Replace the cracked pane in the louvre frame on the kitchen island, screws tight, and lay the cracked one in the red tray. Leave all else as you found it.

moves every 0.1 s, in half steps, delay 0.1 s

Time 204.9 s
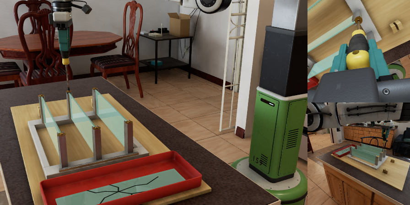C521 R419566556499600500493500600031e471515625

R502504502500608500500
R502504502500608500500
R500504500502606500500e499492496
R500504500502606500500
R500504500500606500500
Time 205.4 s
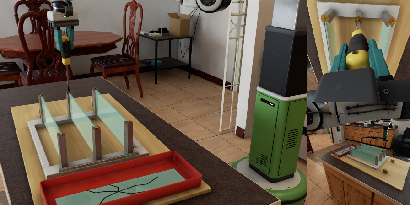C521 R419566556499600501584500555031e471513625

R502504502500600500500e502490500
R502504500500564500500
hold
R500504500500504500500
hold
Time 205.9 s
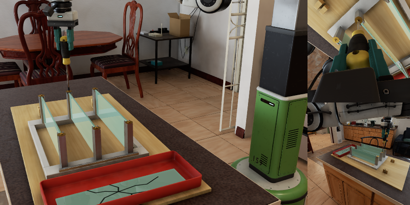C521 R420566556500600501600500491031e471511625

R500502500500498500500
R500496500500484500500
R500490500500464500500
R500488500500432500500
R502492500500402500500e500504502
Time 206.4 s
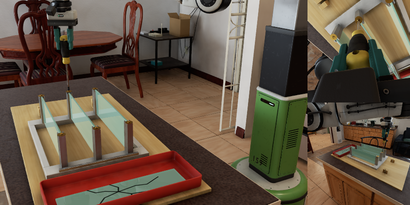C521 R419566556500600501600500503032e471511625

R500498500500388500500e500504502
R500498500500386500500
R500500500500386500500
R500498500500386500500e500510502
R500498500500386500500
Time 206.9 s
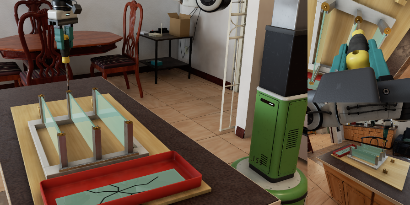C521 R419565556499600501546500589032e471514625

R500498500500384500500e500500500
R502500500500384500500
R502498500502386500500
R500498500500386500500e500506500
R500500498500384500500
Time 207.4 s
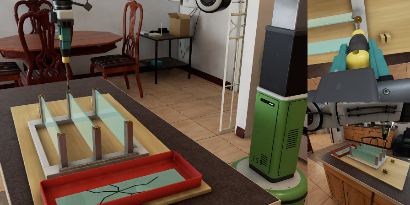C521 R420565556499600500446499584032e471516626

R500498500500384500500e500502500
R502500498500384500500
R502498500500386500500
R500500500500386500500e498508498
R500498500500386500500
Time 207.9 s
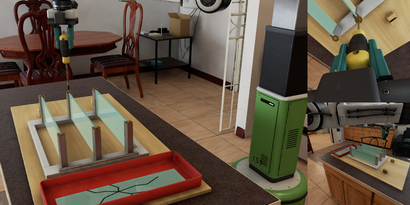C521 R420565556500600499400500495032e470517626

R502500500500384500500e497500495
R502500500500384500500
R500498502500386500500
R500500500500386500500e499502496
R500500500500390500500
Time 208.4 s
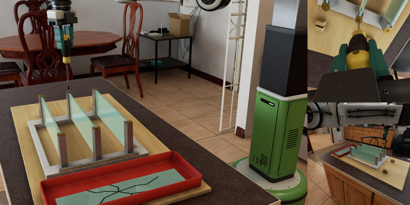C521 R420565556501600499445500416031e470519625

R502506500500424500500
R500510500
R500510500500532500500e501504504
R500504500500584500500
R500504500500610500500
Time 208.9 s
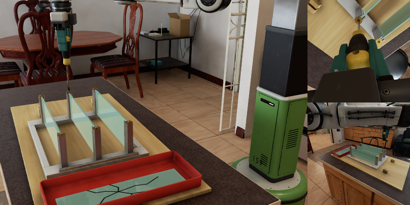C521 R420566556501600500478500402031e470520624

R500504500500614500500
R500504500500616500500
R500504500500616502500
R500504500500616502500
R500504500500616500500
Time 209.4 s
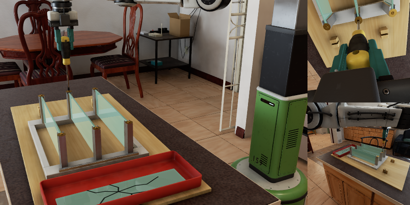C521 R420566556500600499405500469031e470522625

R500504500500616500500
R500504500500616500500
R500504500500616500500
R500504500500616500500
R500504500502616500500
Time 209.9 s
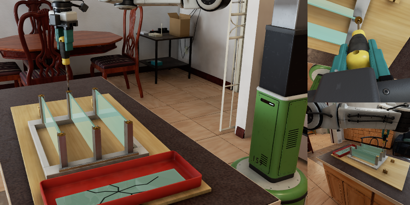C521 R419566556499600499426500567031e470525625

R500504502500616500500
R500504502500616500500
R500504502500616500500
R502504500502616500500
R502504500502616500500
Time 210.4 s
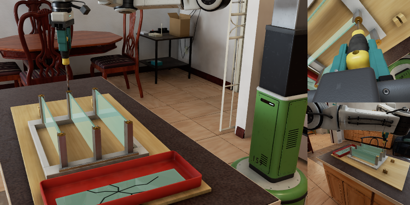C521 R419566556499600500520500598031e470528623

R502504500502616500500
R500504502500616500500
R500504502500616500500
R502504502500608500500
R502504500502570500500
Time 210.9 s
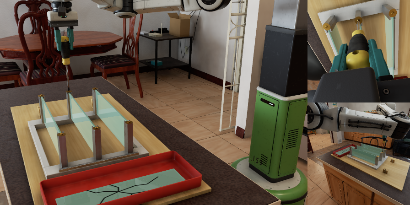C521 R419566556500600501595500532031e469533621

hold
hold
Re503386531
R500504500500500500500
R501504506
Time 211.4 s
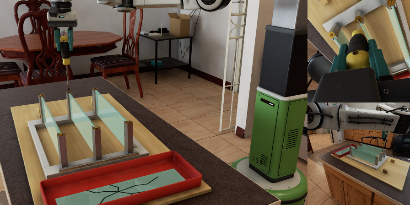C521 R419566556500600502599500512031e469527622

hold
hold
hold
hold
R500496502502484500500
R500490502502464500500
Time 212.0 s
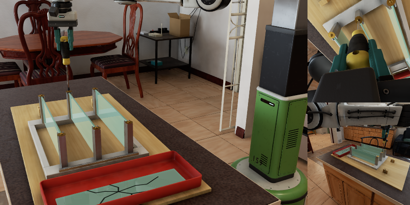C521 R420566556500600501599500511031e470520625

R500488500502432500500
R500492500502402500500e500496500
R500498500500388498500e499496504
R500498500500386498500
R500500500500386500500
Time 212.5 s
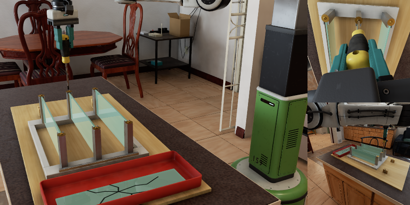C521 R419565556499600502577500563031e470519625

R502498498500386500500e501502504
R502498500500386500500
R500498500500384500500e501498504
R500500500500384498500
R500498500500384498500e500498500
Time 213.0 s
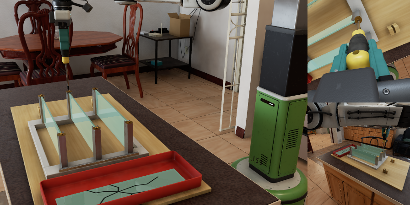C521 R419565556498600500474499597031e470520625

R500498498500386500500
R500498500500386500500
R502500500500384500500e500498502
R502500500500384500500
R502498500500386500500
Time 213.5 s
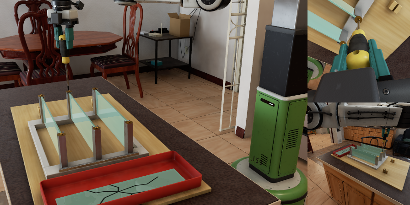C521 R419565556500600499403500526031e470521625

R500498500500386500500e498498498
R500500500500384500500
R500498500500384500500
R500498500500386500500e498498498
R502500500500386500500e498490500
